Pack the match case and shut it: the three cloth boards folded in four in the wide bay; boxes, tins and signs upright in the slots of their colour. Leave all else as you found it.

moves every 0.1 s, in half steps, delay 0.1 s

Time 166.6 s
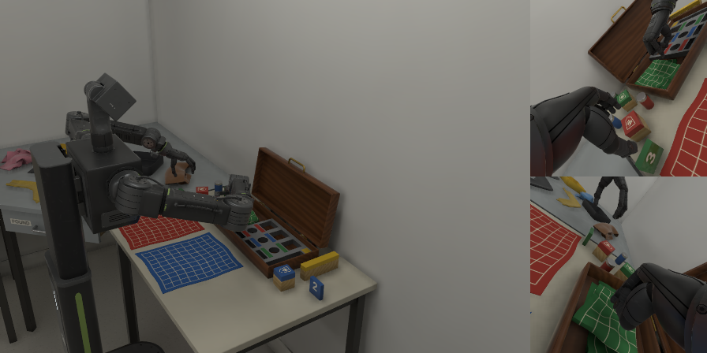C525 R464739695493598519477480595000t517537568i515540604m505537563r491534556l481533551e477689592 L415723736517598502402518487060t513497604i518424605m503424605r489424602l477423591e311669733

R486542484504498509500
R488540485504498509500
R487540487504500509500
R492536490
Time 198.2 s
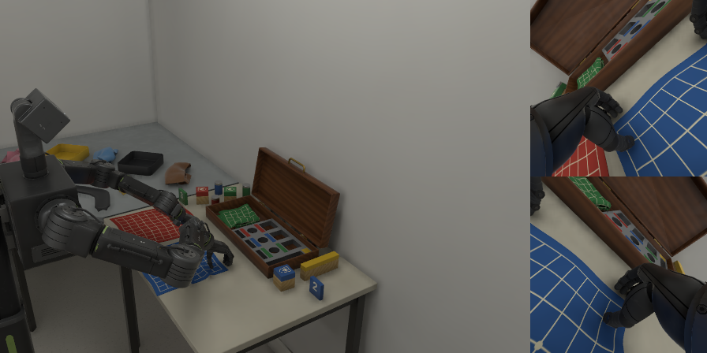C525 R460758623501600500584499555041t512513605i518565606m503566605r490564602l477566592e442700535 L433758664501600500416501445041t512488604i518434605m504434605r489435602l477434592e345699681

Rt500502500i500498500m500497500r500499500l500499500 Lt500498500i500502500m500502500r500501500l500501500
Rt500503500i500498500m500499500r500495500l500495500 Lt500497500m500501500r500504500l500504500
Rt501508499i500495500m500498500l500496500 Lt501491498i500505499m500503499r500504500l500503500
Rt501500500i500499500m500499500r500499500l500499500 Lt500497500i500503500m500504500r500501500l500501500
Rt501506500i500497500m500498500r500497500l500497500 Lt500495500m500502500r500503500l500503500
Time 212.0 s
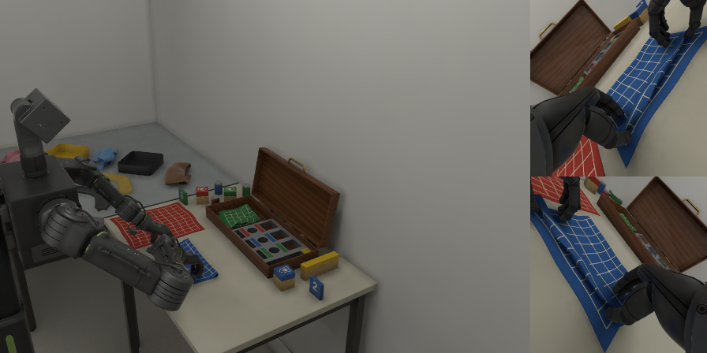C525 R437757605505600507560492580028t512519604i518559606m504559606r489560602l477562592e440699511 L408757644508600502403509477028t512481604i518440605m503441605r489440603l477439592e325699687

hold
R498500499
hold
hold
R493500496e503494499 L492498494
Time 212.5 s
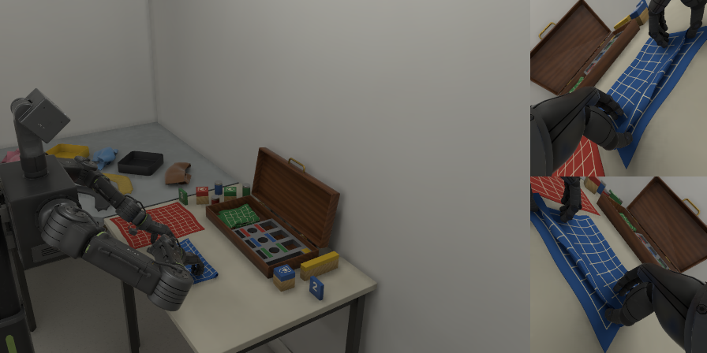C525 R437757605505600507560492580031t512518604i518561606m504561605r489562602l477564592e440699511 L408757644508600502403509477032t512483604i518439605m503438606r489438603l477436592e325700687

R487500491 L487498491
R482498488 L482500488
R480498487 L480500487
R480498487 L480500487
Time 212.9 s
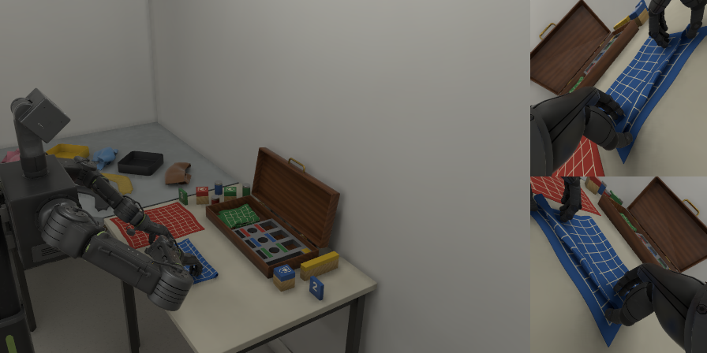C525 R435757604505600507560491580031t512518604i518561606m504561605r489562602l477564592e440699511 L406757643508600502403509477032t512483604i518439605m503438606r489438603l477436592e325700687

R480500487 L480498487
R480500487 L480498487
R480500487 L480498487
R480500487 L480500487
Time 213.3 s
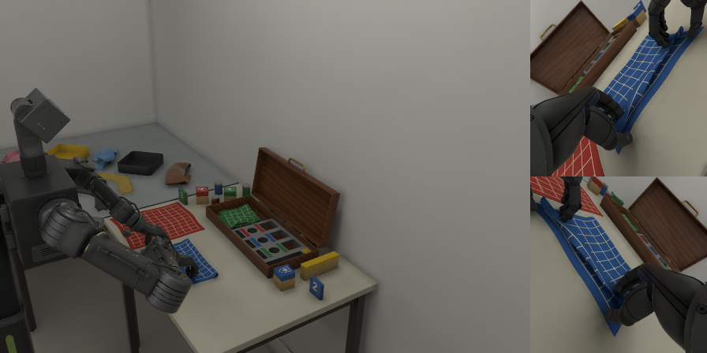C525 R432757601505600507560492580031t512518604i518561606m504561605r489562602l477564592e439699509 L403757641509600502403509477032t512483604i518439605m503438606r489438603l477436592e323701687

R480498487 L480500487
R480498487 L480500487
R480498487 L480498487
R480500487 L480500487
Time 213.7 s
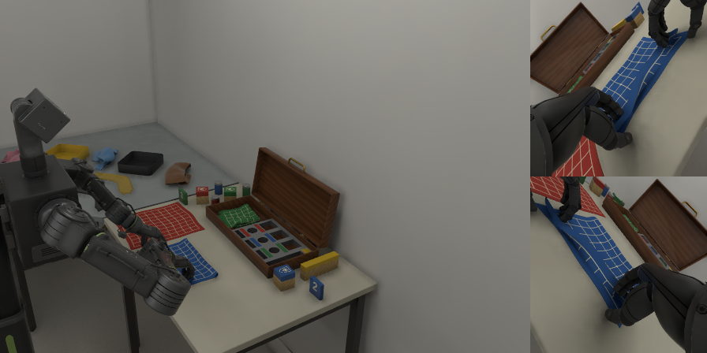C525 R429757600505600507560491580031t512518604i518561606m504561605r489562602l477564592e439700508 L400757639508600502403509477032t512483604i518439605m503438606r489438603l477436592e322701687

R480500487 L480500487
R480500487 L479500488
R480498487 L479498488
R480500487 L480498487e497498501
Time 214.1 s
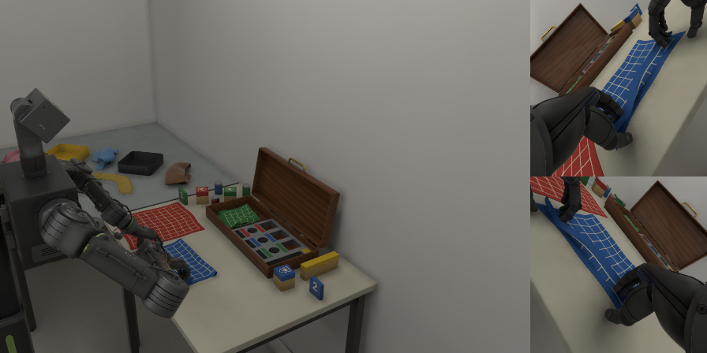C525 R426757597505600507560492580031t512518604i518561606m504561605r489562602l477564592e438700507 L397757637508600502403509477032t512483604i518439605m503438606r489438603l477436592e320702687

R479498488 L482498488
L487500491
R492500494
R497500498
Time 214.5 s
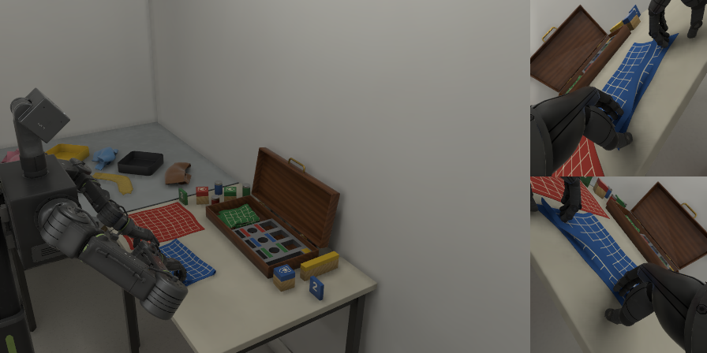C525 R423757596505600507560492580031t512518604i518561606m504561605r489562602l477564592e437701506 L394757636508600502403509477032t512483604i518439605m503438606r489438603l477436592e319702687

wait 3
R498494499l500499500 L495498497
R498492499i500499500m500499500r500499500 L490498493
R498488499 L488500492
R500488500t501501500l500499500 L487500491
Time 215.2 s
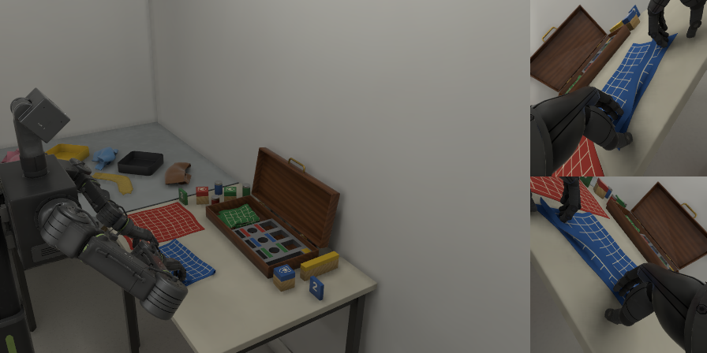C525 R423757596505600507560492580031t512518604i518561606m504561605r489562602l477563592e437701506 L394757635508600502403509477032t512483604i518439605m503438606r489438603l477436592e319702687

R500488500r500499500 L487500491
R499488502i500499500r500499500l500499500 L486500493
R497488501t500501500m500499500 L486500493
R499488502501500498500t500502500i500497500m500497500r500497500l500498500 L487496494
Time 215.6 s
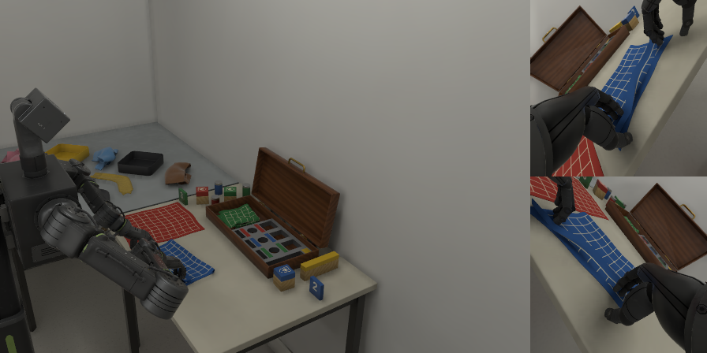C525 R423755596505600507560492580030t513518604i518560606m504561605r489561602l477563592e438700506 L392757634508600502403509477032t512483604i518439605m503438606r489438603l477436592e318703686

R500488507505500496500t500503500m500499500l500497500 L490488493
R500488514509500494500t500508498i500495499m500498499r500495500l500495500e503500509 L493478496
R498486521510500492500t500504500i500497500m500496500 L495470497
R499488523511500491500t500502500i500498500m500498500r500496500l500496500 L500468500
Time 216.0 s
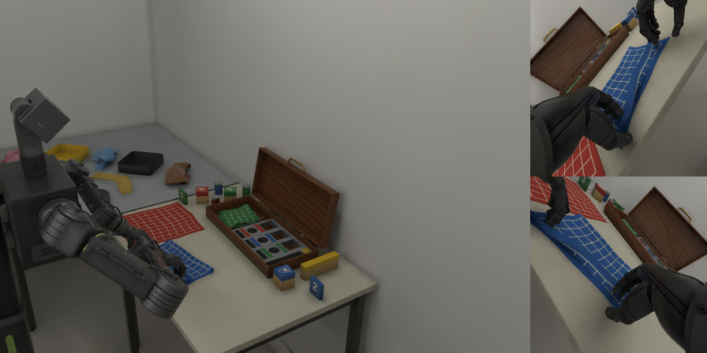C525 R423753597507599509560489580024t513522604i518557605m504559605r489557602l476559592e438700506 L390756633508600502403509477032t512483604i518439605m503438606r489438603l477436592e317703686

R505490525510500492500t500506499i500496499m500498500 L518476509499500502500
R511496527509500494500t500502500i500496500m500497500r500497500l500496500 L539486516499500504500
R516498527t500502500m500495500 L556494525
R519500529505500496500t500498501i500501501m500499500r500496500l501496500 L563498527499500504500e541484503
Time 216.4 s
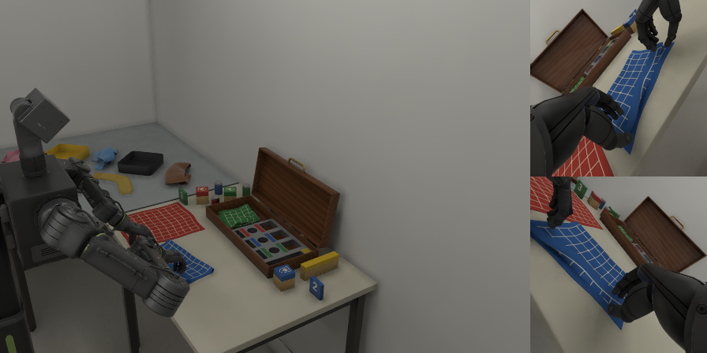C525 R424752601511598514559482579014t513527603i518553605m504555605r489553602l476555592e438701509 L393752634508600502403508477032t512483604i518439605m503438606r489438603l477436592e319701687

R520500528505500496500t500506499i500497499m500498499 L564498530499500504500
R518500527505500496500t500502501i500496500m500496500r500496500l500497500 L564498530498500506500
R518500527505500496500t500503500 L564498530498500506500
R517500528505500496500t500502501i500496501m500496501r500496500l500496500 L566498531
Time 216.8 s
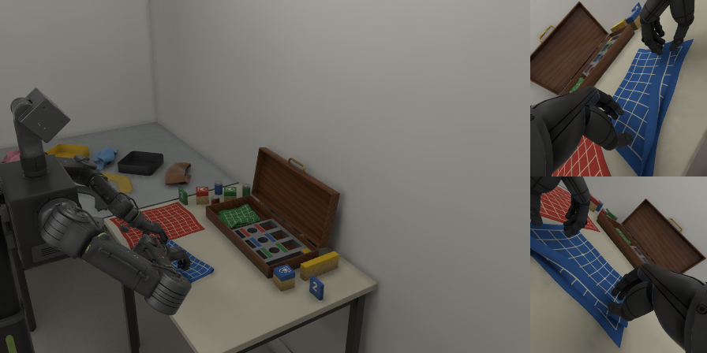C525 R428752607513598517559479578008t513529604i518549605m504551605r489549602l477551592e439702512 L404752640504600501403504477032t512483604i518439605m503438606r489438603l477436592e327698687

R517500528508500496500t500504500i500495500m500495500r500495500l500494500 L565498528499500504500
R516500527t500504500i500494500m500495500r500495500l500494500 L561500528499500504500
R509506515t500505500m500494500r500496500 L543508519
R499512504t500505500 L524518511e518500495
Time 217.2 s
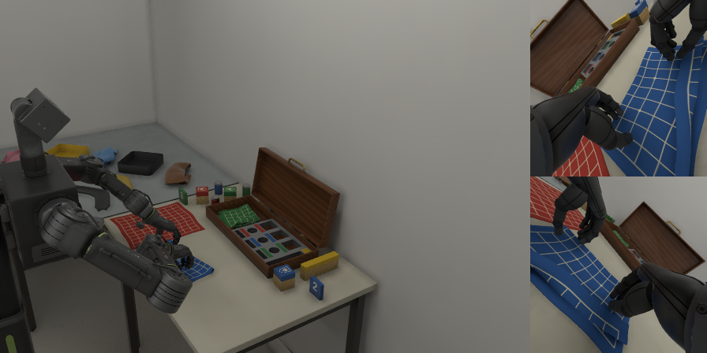C525 R431752611515597520558475578001t513532604i518545606m504546605r489544602l476545592e439703514 L414752644501600500403501477032t512483604i518439605m503438606r489438603l477436592e332697687

R492518497501500498500t500503499i499496499m500499499 L507524504
R490520493t501509497i499494498m500497499 L500526500
R490516493t501507497 L497522498
R493512496t500505499i500496499m500498500 L498516499
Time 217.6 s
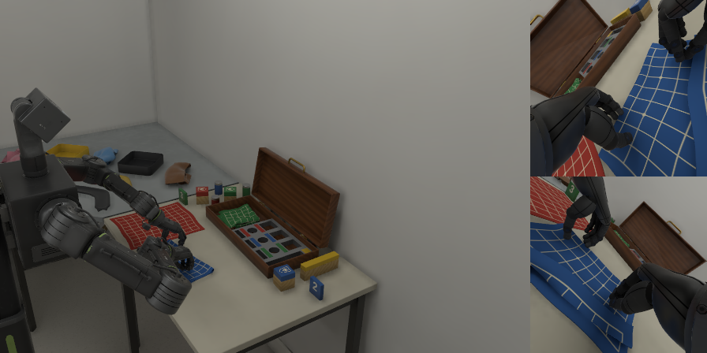C525 R430755612515597521558474577000t512535604i518543606m504542605r489542602l476544592e438705515 L417756646500600500403500477032t512483604i518439605m503438605r489438603l477436592e334698685

R497508498 L498512499
R497506498t501511496i499492496m500497498r500496500l500496500e502498504 L498508499
R498504499t502518492i498488495m500495497 L498506499
Rt503519492
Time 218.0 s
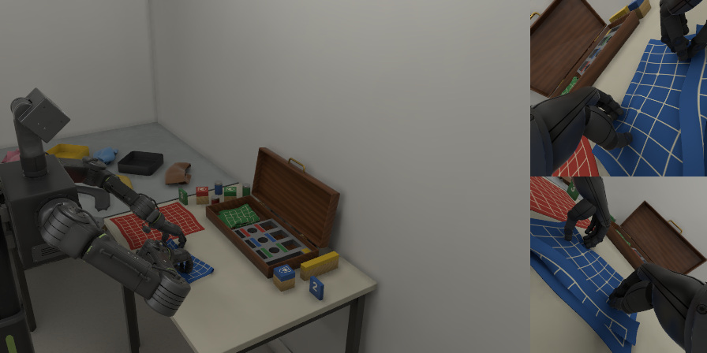C525 R430757611515597521558474577000t512535605i518542605m504541605r489541603l476543592e437706514 L417758646500600500403500477032t512483604i518439605m503438605r489438603l477436592e334699685

hold
Rt504517493
Ri502487495 Li500499500
hold
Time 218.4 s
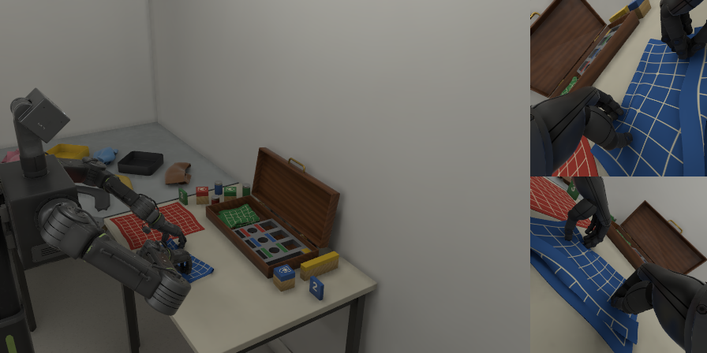C525 R430757611515597521558474577000t510537604i514542605m503541605r489538602l476540592e438705515 L417758646500600500403500477032t512483604i518439605m503439605r489438603l477436592e334699685

hold
R499502502
R499504504m501495498 Lt501500501
R501504506
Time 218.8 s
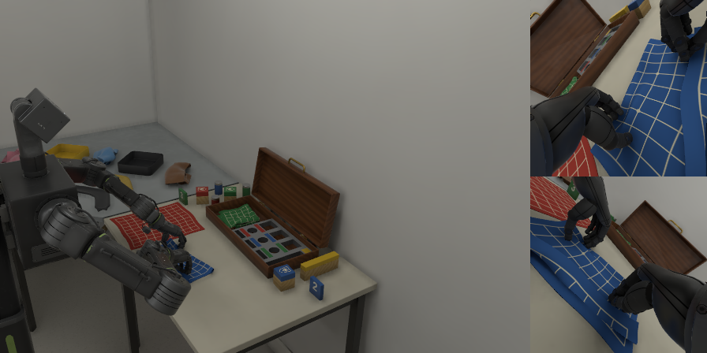C525 R430757612515597521558474577000t511538604i519540605m503541605r489538602l476540592e438706515 L417758646500600500403500477032t512483604i518439605m503439605r489438603l477436592e334699685

R501504503
R495502497
R491500492
R486500488 Lt501500500
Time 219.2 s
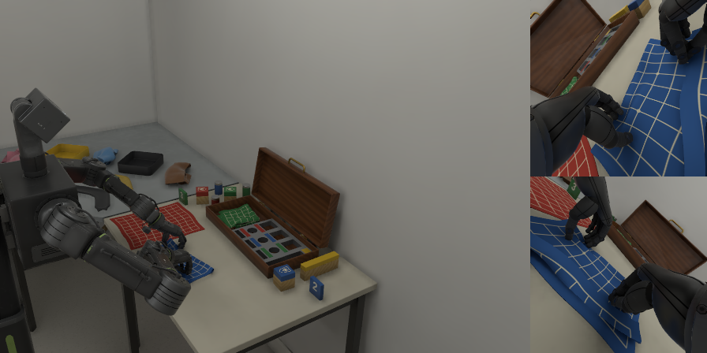C525 R430758612516597521558474577000t511538604i519540605m504541606r489538602l476540592e437706515 L417758646500600500403500477032t512483605i518438605m503439605r489438603l477436592e334699685

R486500488
R486500488
R487498487
R487498487 Lt501500499
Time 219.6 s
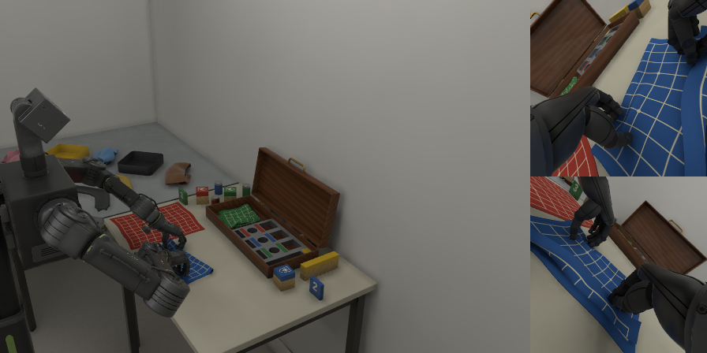C525 R428758610516597521558474577000t511538604i519540605m504541606r489538602l476540592e437706514 L417758646500600500403500477032t513483605i518438605m503439605r489438603l477436592e335699685

R486498488
R486500488
R486500488
R487500487 Lt500501500
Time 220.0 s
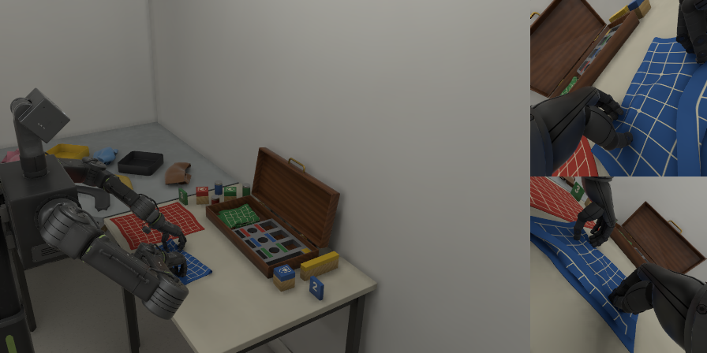C525 R426758608515597521558474577000t511538604i519540605m504541606r489538602l476540592e436707513 L417758646500600500403500477032t513483604i518439605m503439605r489438603l477436592e334699685

R487500487
R487500487
R486500488 Lt500500501
R486498488
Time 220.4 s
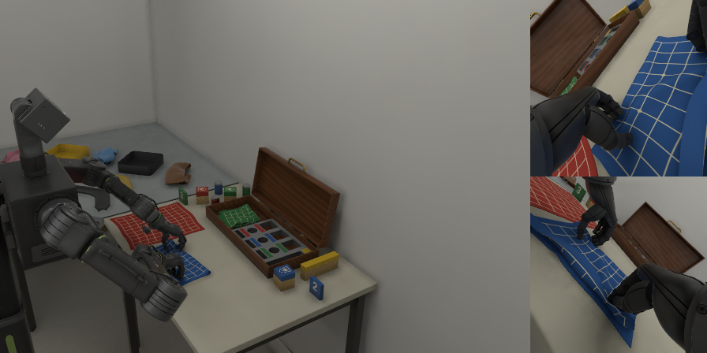C525 R424758606516597521558474577000t511538604i519540605m504541606r489538602l476540592e436707511 L417758646500600500403501477032t513483604i518439605m503439605r489438603l477436592e334699685

R486498488 Lm500499500
R486500488
R486500488
R486500488
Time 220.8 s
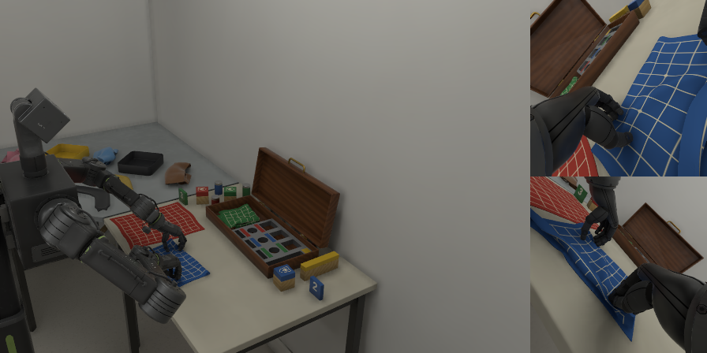C525 R422758604515597521558474577000t511538604i519540605m504541606r489538602l476540592e435708510 L417758646500600500403500477032t513483605i518438605m503438605r489438603l477436592e334699685

R486500488e501498496 Lt500501500
R487500487
R487500487
R487498487 Li501499501
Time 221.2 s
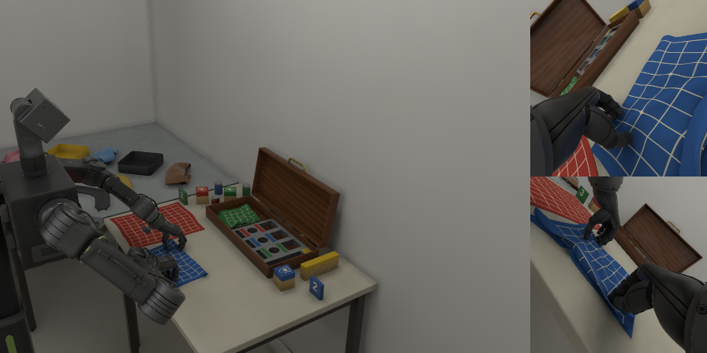C525 R420758602516597521558474577000t511538604i519540605m504541606r489538602l476540592e434708509 L417758646500600500403500477032t513483605i518438605m503438605r489438603l477436592e335699685

R486500488t503516493 Lm500501500
R486500488
R488500490 Li500499500
hold
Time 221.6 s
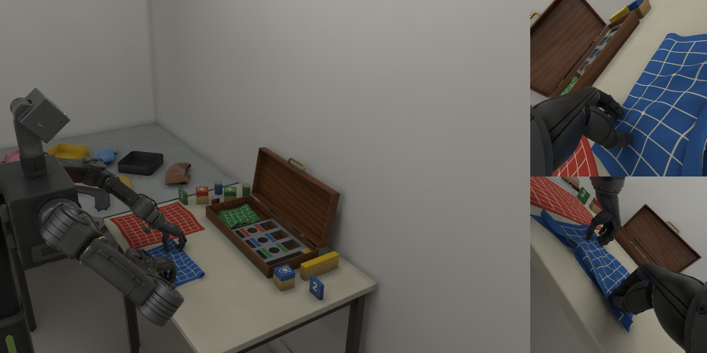C525 R418758601516597521558474577000t511538604i519540605m504541606r489538602l476540592e434708508 L417758646500600500403501477032t513483605i518439606m503439605r489438603l477436592e334699685

hold
Lt499501500i499498500
hold
hold
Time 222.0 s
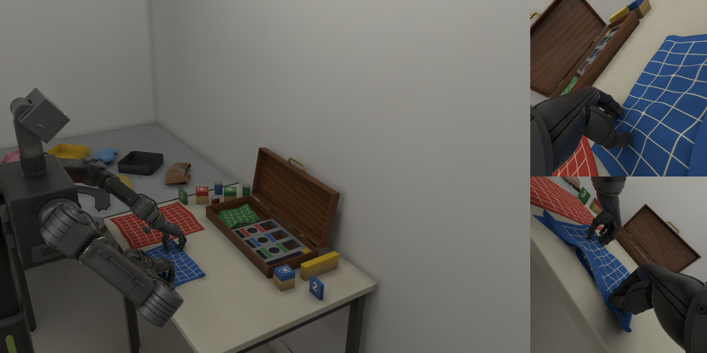C525 R417758600515597521558474577000t511538604i519540605m504541606r489538602l476540592e434708507 L417758645500600500403500477032t512483605i517438606m503439605r489438603l477436592e334699685

hold
Li500499500
R497500498
R492498494
R487498491 Lt500501500
R485498490
R486500488
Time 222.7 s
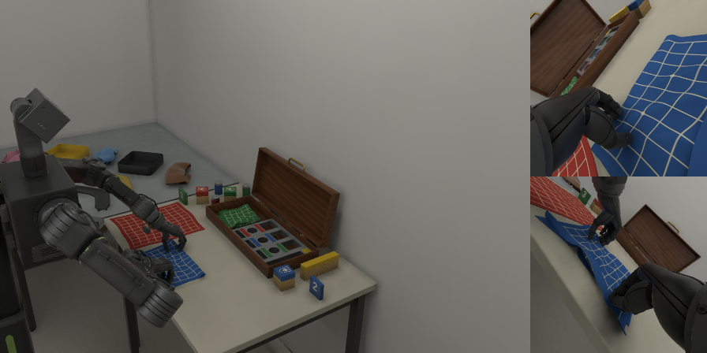C525 R416758599515597521558474577000t511539604i519540605m504541606r489538602l476540592e433709507 L417758645500600500403500477032t512483605i518438605m503439605r489438603l477436592e334699685

R486500488
R484500487
R483498489
R485494490500498500500
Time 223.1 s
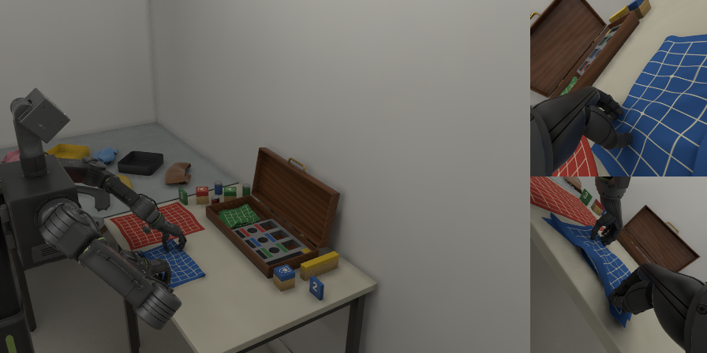C525 R414758597515597521558474577000t511539604i519540605m504541606r489538602l476540592e432709505 L417758645500600500403500477032t512483604i518438605m503439605r489438603l477436592e334699685

R489488491500494500500
R493484493500492500500
R494480494500490500500
R494480494500490500500
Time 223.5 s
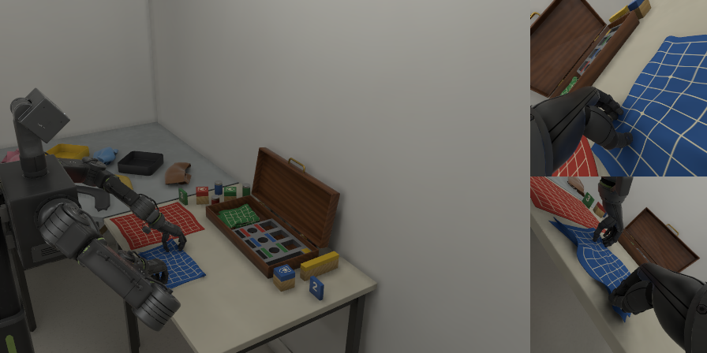C525 R412756596515597521556474579000t511539604i519540605m504541606r489538602l476540592e432708504 L417758645500600500403500477032t512483604i518438605m503439605r489438603l477436592e334699685

R494478494500490500500e510478492
R501476496500486500500t503514494i498491496m500496497r500501500l500501500
R511472498497480501500t502505498i498497499m500500499r500505500l499504500 Li500500499
R520468499494474501500t501497500i499503500m500504499r500506500l500507500
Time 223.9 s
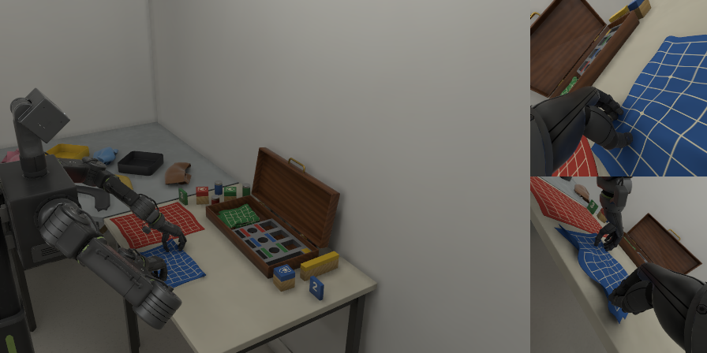C525 R412753595514597522551474582000t511539604i519540605m503541605r489538602l476540592e434705502 L417758645500600500403500477032t512483604i518438605m503439605r489438603l477436592e334699685

R525466502493472503500t501488501i499512502m499510501r500509500l500511500
R525466502493470503500t501493501i501508502m500504501r500505500l500505500
R528464502493470503500t501490501i500512501m500507501r500508500l501508500 Lt501500500i500500501m500499500
R528464502493470503500t500497500i500508501m500502500r500504500l501503500
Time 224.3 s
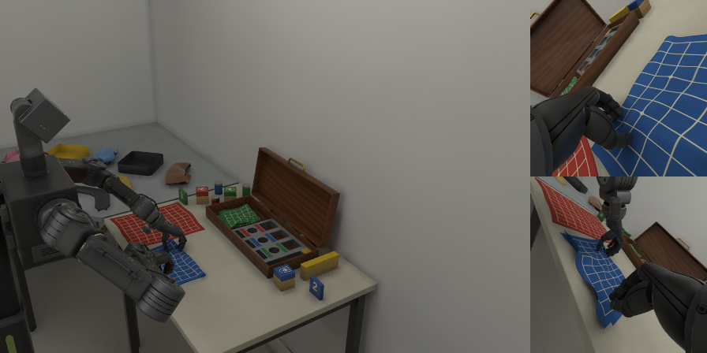C525 R416747595509598520536478591003t512531604i519545606m503548606r489547602l476549592e437694498 L417758645500600500403500477032t513483604i518438604m503439605r489438603l477436592e335699685

R528464502493470503500t500493500i499509499m500507499r500508500l500506500
R522470503495476504500t501495500r500506500l500506500
R513480502496484502500
hold
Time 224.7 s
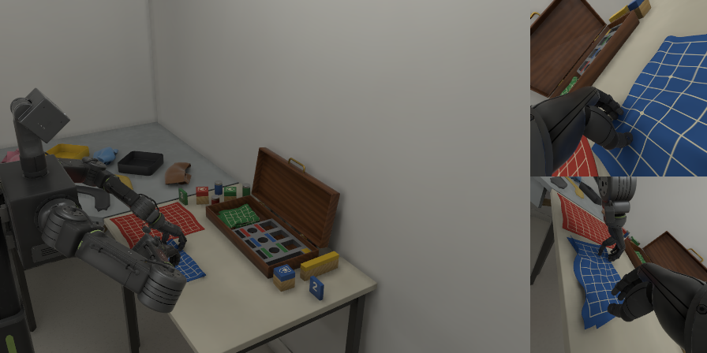C525 R420742596504598517522482596018t512524604i518555606m503555605r489555602l477556592e439686496 L417758646500600500403500477032t513483604i518438605m503438605r489438603l477436592e334699685

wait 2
Lt500500499
Rt500498500i500502499m500502500r500502500l500502500 L497500501t500501500i500499500l500499500
R497498505500494500500 L497492501
R494500508497488501500t500498500i500502500 L498484499i500498500m500499500r500499500
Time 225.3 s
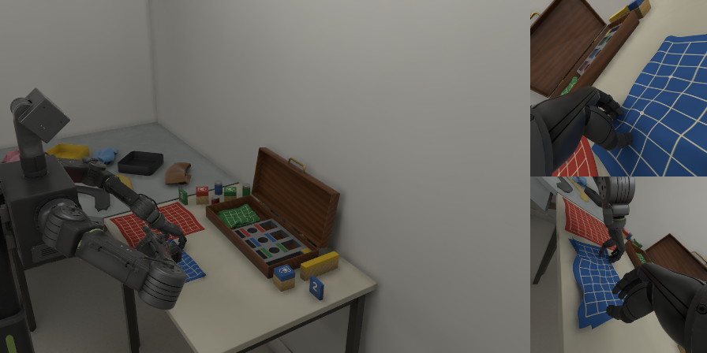C525 R421742596504599517520483597021t512523604i518556605m503556605r489557602l477559592e439685496 L417758646500600500403500477033t513483604i518438605m503438605r489438603l477436592e334699685

R492500512497482501500t500497500i500503500m500503500r500503500l500503500 L498478499
R491500513497480501500t500497500 L498476499t500501500m500498500r500498500l500499500
R493500514496480499500t500496500i500503500m500504500r500504500l500504500 L498474499m500499500
R492500516496480499500m500502500r500502500l500502500 L498474499500502500500t500502500i500498500m500498500r500497500l500497500
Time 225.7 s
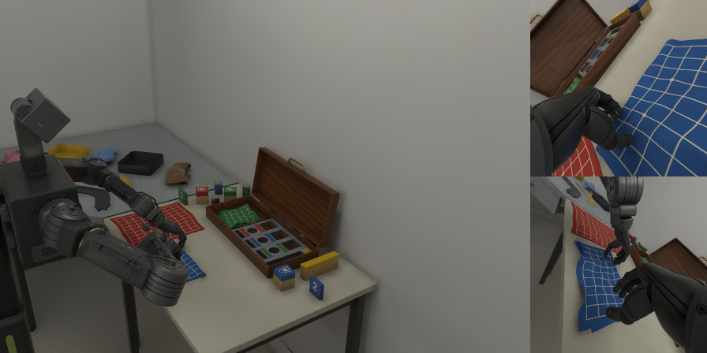C525 R420742597502599516512484598027t512520604i518559605m503559605r489560602l477561592e440684498 L417756645500600500403500477035t513484604i518437605m503437605r489437603l476435592e334698686

R490504519496478499500t500496500i500504500m500504500r500504500l500503500e518482534 L503478495500514500500t500502500
R487506523496474499500i500502500m500502500r500502500 L507486490500526500500t500503500i500498500m500497500l500497500
R485508526496472499500t500496500i500504500m500504500r500504500l500504500 L512490486500536500500i500498500r500498500
R484510528496472499500i500502500m500502500r500502500l500502500 L513492484500542500500t500503500i500498500m500498500l500498500
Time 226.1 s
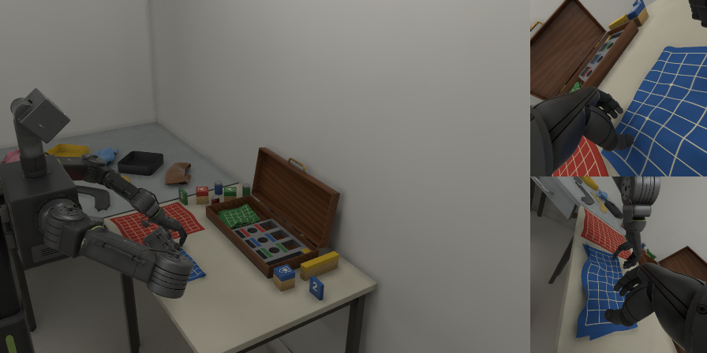C525 R418742600500599513499487599034t512516604i518563605m503563605r489563602l477565592e443682503 L418752645500600500401500483039t513486604i518435605m503435605r489434603l476432592e335696686

R483510529496472499500t500496500i500504500m501504500r500504500l500504500 L513492484500544500500i500497500m500498500r500497500l501498500e513474506
R483510529494472498500t500498500i500502500m501502500r500502500l500502499 L513492484498544499500t500502500m500498500l501498500e517472504
R483510529494472498500t501496500i500504500m500504500r500504500l500504499 L514492483498542499500t500503500i500497500m500497500r500497500l500497500
R486508529495472497500t501498500i500502500m500502500r500502500l500502500 L514494483498542499500l500498500
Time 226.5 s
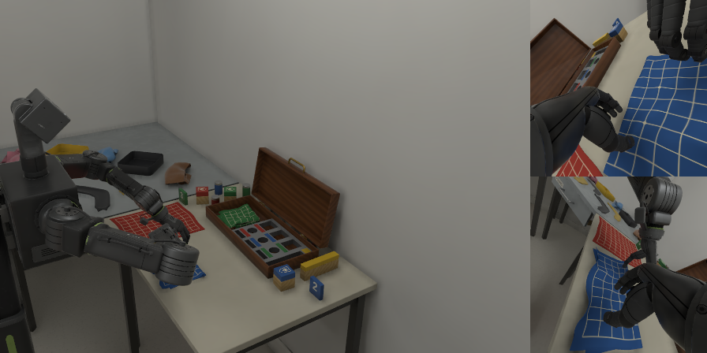C525 R416744605499599510483490598041t512512604i518566605m504567605r489567602l477568592e446679511 L420751642500600500400500508044t512489604i518432605m503432605r489432603l477430592e336692687

R484510528497472498500t500496500i500504500m500504500r500504500l500504500 L514492483500542500500t500503500i500497500m500497500r500497500l500497500
R484508528496472499500t500498500i500502500m500502500r500502500l500502500 L513494484500544500500
R483510529496472499500t500496500i500504500m500504500r500504500l501502500 L513492484500544500500t500503500i500497500m500497500r500497500
R483510529494472498500t500498500i500502500m500502500r500502500 L513492484500544500500l500499500
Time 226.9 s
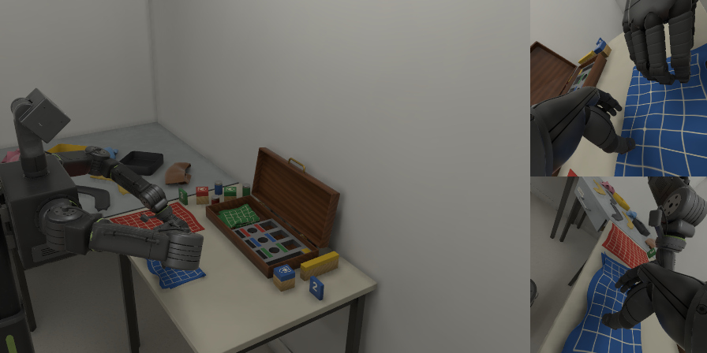C525 R413746610498600507465493594049t513509604i518570605m503570605r489570602l476572592e449675524 L423750639500600500406500535051t512492604i518429605m503429605r489428603l477426592e341688687

R483510529495472497500t500495500i500504500m500504500r500504500l500504500 L514492483500542500500t500504500i500497500m500497500r500497500l500499500
R484508528497472498500t500498500i500502500m500502500r500502500l500502500 L514494483500542500500t500502500l500498500
R485512523497476498500t500497500i500503500m500503500r500503500l500503499 L511500483498540499500t500503500i500498500m500498500r500498500l500498499
R487516520497482498500t500498500i500502500 L507506486498536499500i500498500m500498500r500498500l500498499
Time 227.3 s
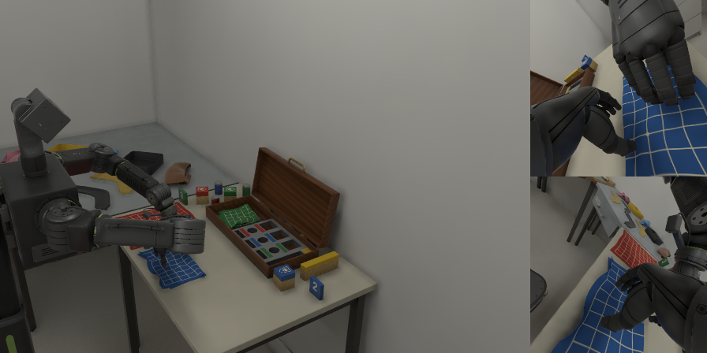C525 R411748615498600504452496588056t513505604i518573605m503574605r489574602l477576591e449672532 L425749637500600500416500554057t512495604i518426605m503426605r489426603l477425592e344686687

R489520517497486498500t500498500i500502500m500502500r500502500 L506512487500534500500
R489520517497488498500t500498500i500502500m500502500r500502500l500503499 L505516489501532498500t500502500i500498500m500498500r500498500l500496499
R490520515497488498500t500498500l499504499e495510537 L505516489501532498500i500499500
R490520515497488498500 L505516489500530500500e522512485
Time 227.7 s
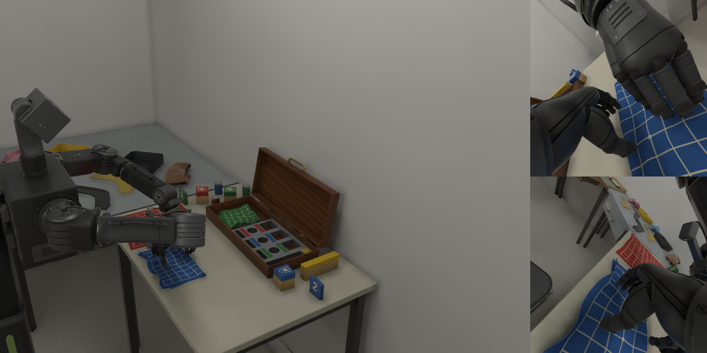C525 R410751618499600502444498583060t513503605i518575605m503576605r489576602l478575592e449673538 L426751635500600500429500570061t512497604i518424605m503424605r489424603l477425592e347687685

R493514510 L501512491500522500500
L501506496
hold
L499498497500502500500
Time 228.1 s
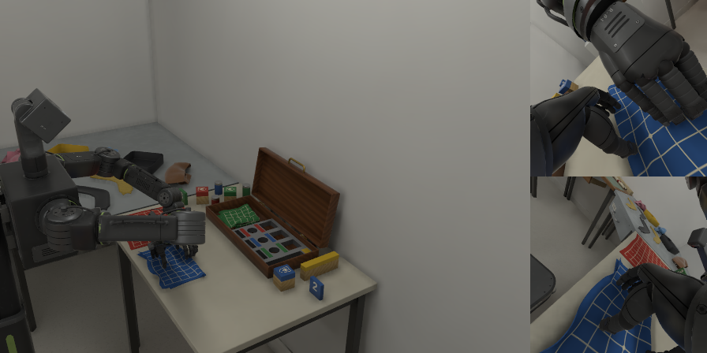C525 R409754620500600500440500580062t512502605i518576605m503577605r489577602l477578591e448674542 L427753634500600500439500579062t512498604i518424605m503423605r489423603l477422590e350688683

hold
hold
hold
R498506499 L497506498
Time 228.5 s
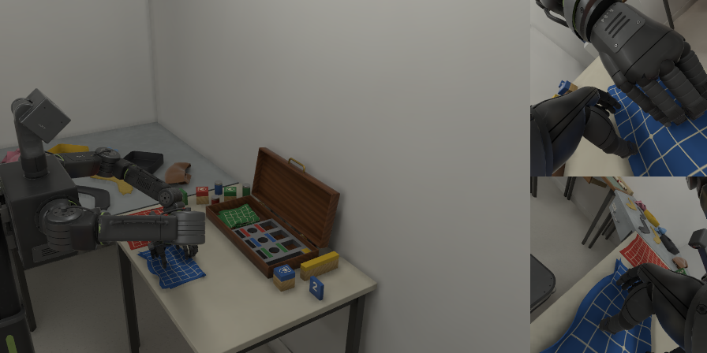C525 R409754620500600500440500580062t512502605i518576605m503577605r489577602l477578591e448674542 L427753634500600500440500580062t512498604i518424605m503423605r489423603l477422590e350688683

R499512497 L496514495
R499518497 L494518494
R499520497 L496518492
R499516497 L496514495
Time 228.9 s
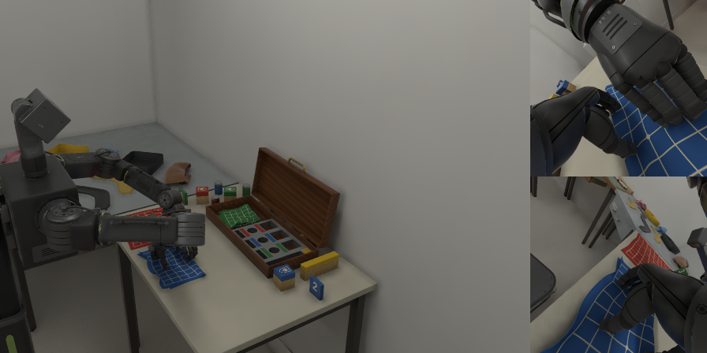C525 R409756620500600500440500580062t512502605i518576605m503577605r489577602l477578591e448675542 L427756633500600500440500580062t512498604i518424605m503423605r489423603l477422590e350689682

R499510497 L498512496
R497506498 L497508498
R497506498 L498506499
R497506498 L498506499
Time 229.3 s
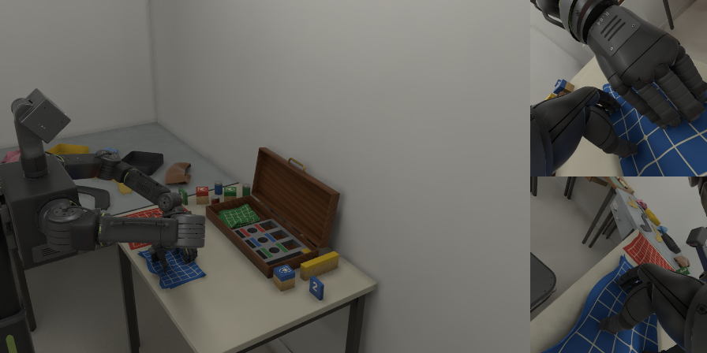C525 R409758620500600500440500580062t512502605i518576605m503577605r489577602l477578591e448676543 L427758633500600500439500580062t512498604i518424605m503423605r489423603l477422590e350691682

R498506499 L498506499
hold
hold
hold
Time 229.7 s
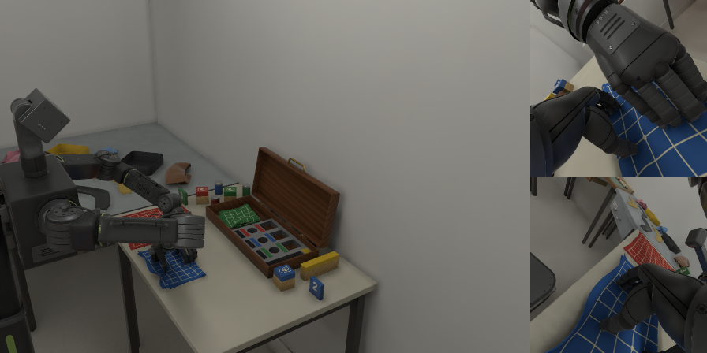C525 R409758620500600501440500580062t512502604i518576605m503576605r489577602l477578591e448677543 L427758633500600500439500580062t512498604i518424605m503423605r489423603l477422590e350691682

Rt500504500i500498500m500499500r500495500l500495501 Lt501497500i500501500m500501500r500504500l500504501
Rt501511500i499494500m500497500r500494500l500494501 Lt501489500i500505500m500503500r500506500l500506501
Rt501518499i499491500m500495500 Lt501482499i500509500m500505500
Rt501520499i499489500m500493500r500496500l500497500 Lt501480499i500510500m500507500r500504500l500503500
Rt501518498i500489500m500493500r500495500l500496500 Lt501482498i500511500m500508500r500506500l500504500
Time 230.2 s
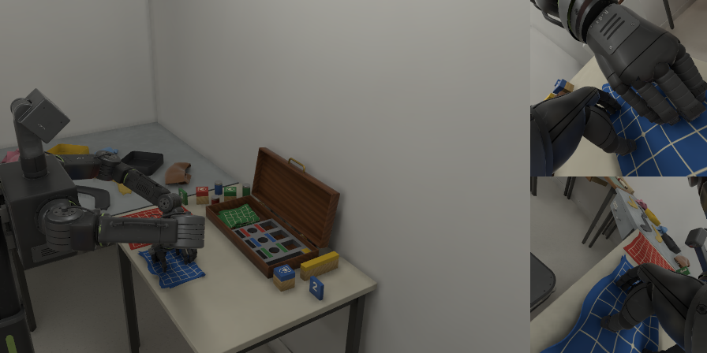C525 R409758620500600500440500580053t513508604i517573605m503574605r489572602l477572592e448677543 L427758633500600500439500580052t513491604i518427605m503426605r489428603l477427592e350691682

Rt500509499m500493500r500492500l500493500 Lt501491499m500508500r500508500l500507500
Rt500503500r500494500 Lt500498500m500505500
Rt500494501i500499500m500499500r500499500l500499500 Lt499507501i500500499m500501500r500501500l500501500
Rt499488501i500504500m500503500r500504500l500504500 Lt499513501i500496499m500497500r500496500l500496500
